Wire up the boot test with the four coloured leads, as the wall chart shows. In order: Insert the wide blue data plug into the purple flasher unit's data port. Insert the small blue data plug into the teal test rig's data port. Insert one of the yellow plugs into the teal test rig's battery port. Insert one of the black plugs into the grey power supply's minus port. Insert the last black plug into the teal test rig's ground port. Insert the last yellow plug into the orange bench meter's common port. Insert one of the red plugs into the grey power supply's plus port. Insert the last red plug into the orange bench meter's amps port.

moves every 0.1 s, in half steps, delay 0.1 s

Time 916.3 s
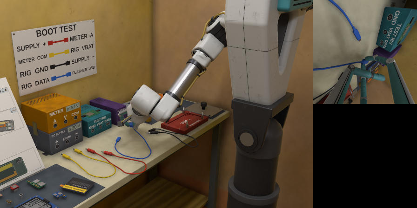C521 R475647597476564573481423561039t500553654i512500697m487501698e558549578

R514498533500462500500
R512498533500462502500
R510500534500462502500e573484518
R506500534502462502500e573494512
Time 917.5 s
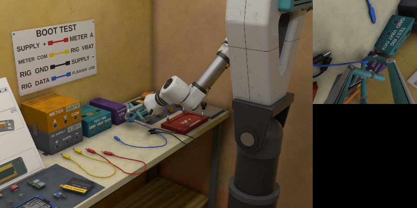C521 R473649611441563550452422540039t500553654i512500697m487501698e584543585

hold
hold
R500496498502498504500
R498498500504498506500
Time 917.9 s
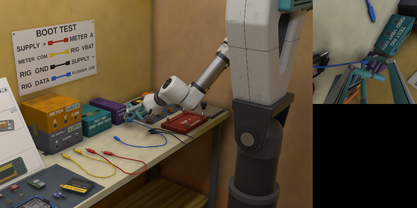C521 R473649611440563550452422540039t500553654i512500697m487501698e583543585

R494498502506498508500
R492498504506498508500
R488496507
R488496507502498504500
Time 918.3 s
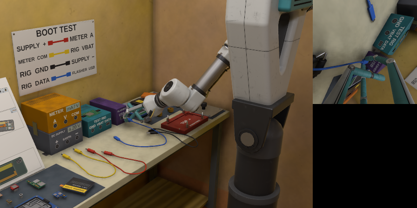C521 R471649612437559551454419537039t500553654i512500697m487501698e584545584

R490496505
R494498502
R496496500
hold
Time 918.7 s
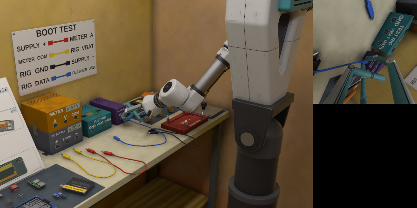C521 R470649614436558551455419537039t500553654i512500697m487500698e583546583

hold
R496496500
R494496502
R488496507e486498501
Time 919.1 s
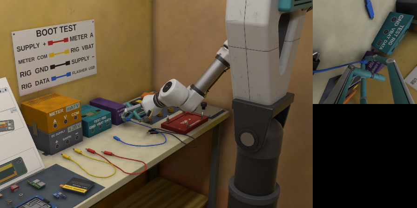C521 R470649614436558551455419537039t500553654i511499697m487500698e583546583

R484494509
R484492509
R486492507
R488492507
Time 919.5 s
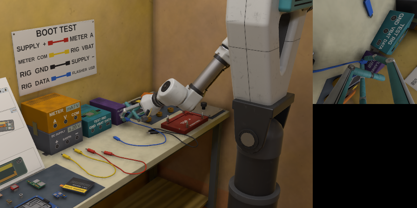C521 R468648615436558551455419537040t500553654i511496696m487497697e581546584

hold
hold
hold
R488494503
hold
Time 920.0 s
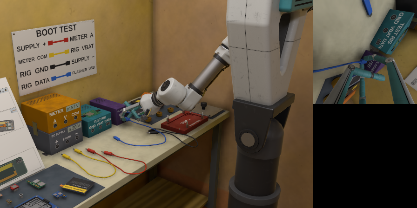C521 R468648615436558550455419537040t500553654i511495695m486496696e581546584

R484494505
R482492507
R482492507
R482492507
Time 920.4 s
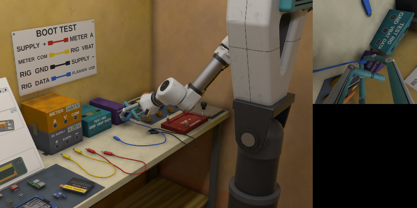C521 R467648615436558550455419537041t500553654i510494695m486495696e580546584

hold
hold
hold
R494498502
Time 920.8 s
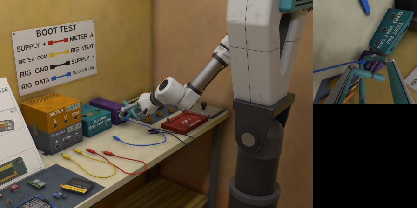C521 R466648616436558551455419537041t500553654i510494695m486494696e580546584

R498498500
R502500498
R504502496
R504502496
hold
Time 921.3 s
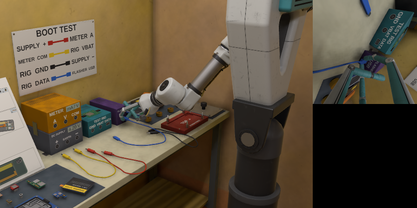C521 R467648615436558551455419537040t500553654i511496696m486496696e580546583

hold
hold
Ri510506500m491505500
Ri508505498m490506499
Ri508504497m491505498
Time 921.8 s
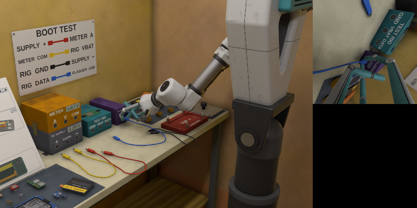C521 R467648615436558551455419537040t500553654i512498696m486498697e581546583

Ri506505500m495504500
Ri500505504m503504503
Ri495504504m506504504
Ri495503504
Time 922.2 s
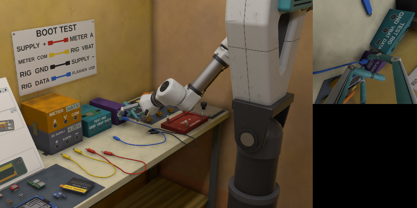C521 R467648615436558551455418537052t500553654i521505696m478505697e581546583

Rm504501501
Rm502501500
Ri499501500
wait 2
R504488494
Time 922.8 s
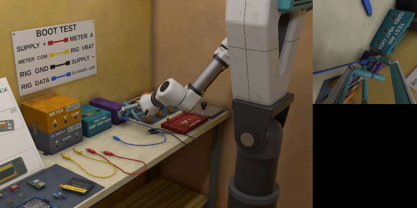C521 R467649615436558551455419537046t500553654i515509699m484508699e581546583

R507478488
R512462469
R515456447e521474511
R512462419e512482507
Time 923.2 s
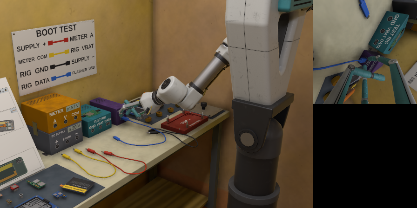C521 R469645613436558551455419537046t500553654i515509699m484508699e583545584

R505476398502498500500e498498500
R498494384e486516493
R496508380502496500500e475528487
R492516388e471534485
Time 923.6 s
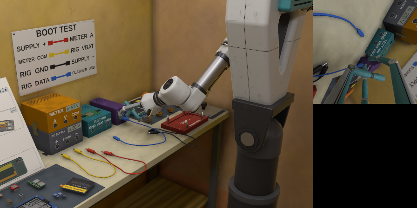C521 R469642596436558550455418536046t500553654i515509699m484508699e583543585

R493520404e473536483
R494518428500498500500e477528487
R495512452
R499506474
